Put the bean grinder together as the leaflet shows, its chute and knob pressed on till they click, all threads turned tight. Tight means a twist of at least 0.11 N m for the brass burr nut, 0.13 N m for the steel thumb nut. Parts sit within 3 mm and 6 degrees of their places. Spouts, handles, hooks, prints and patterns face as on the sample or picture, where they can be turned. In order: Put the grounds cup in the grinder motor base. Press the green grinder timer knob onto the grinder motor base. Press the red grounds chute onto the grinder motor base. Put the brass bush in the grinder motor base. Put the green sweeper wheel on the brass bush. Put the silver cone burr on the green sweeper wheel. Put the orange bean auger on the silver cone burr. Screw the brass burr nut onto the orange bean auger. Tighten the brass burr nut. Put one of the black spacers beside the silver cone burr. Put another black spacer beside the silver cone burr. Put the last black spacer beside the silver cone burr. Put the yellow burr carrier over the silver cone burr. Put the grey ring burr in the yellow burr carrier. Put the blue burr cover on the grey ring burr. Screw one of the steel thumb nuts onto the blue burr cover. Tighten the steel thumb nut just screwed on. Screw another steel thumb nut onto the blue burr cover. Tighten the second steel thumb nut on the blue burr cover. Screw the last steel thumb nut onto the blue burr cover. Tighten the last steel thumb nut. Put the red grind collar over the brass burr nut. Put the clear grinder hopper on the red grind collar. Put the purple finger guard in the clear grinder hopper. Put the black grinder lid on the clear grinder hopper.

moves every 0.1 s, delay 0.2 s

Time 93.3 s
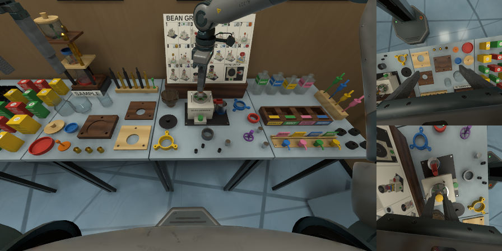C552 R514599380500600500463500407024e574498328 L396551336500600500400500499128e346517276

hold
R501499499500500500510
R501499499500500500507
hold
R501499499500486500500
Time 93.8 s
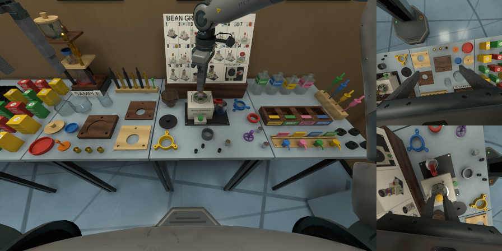C552 R514599380500600500459500409034e574498327 L396551336500600500400500499128e346517276

R501499499500467500500
R502499499500447500500
R502500499500434500500
R501499499500427500500e512521508
R501500499500424500500
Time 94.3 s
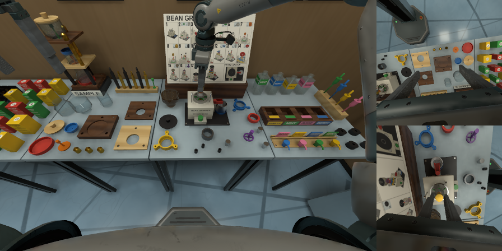C552 R514599380500600500486500401031e576500329 L396551336500600500400500499128e346517276

R501499499500422500500
R501499499500422500500
R501499499500422500500
R501499499500422500500e508519506
R501499499500422500500
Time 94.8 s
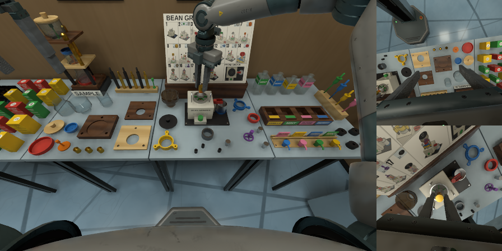C552 R514599380501600500585499447031e582510332 L396551336500600500400500499128e346516276

R501499499500422501500
R501500499500422501500
R501499499500422500500e504517505
R501499499500422500500
R501499499500422500500
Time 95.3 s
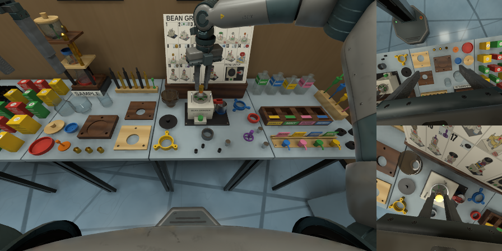C552 R514599380500600500591500541031e585516334 L396551336500600500400500499128e346517276

R501500498500431500500
R502499499500445500481
R501499499500464500500
R501499499500480500500
hold
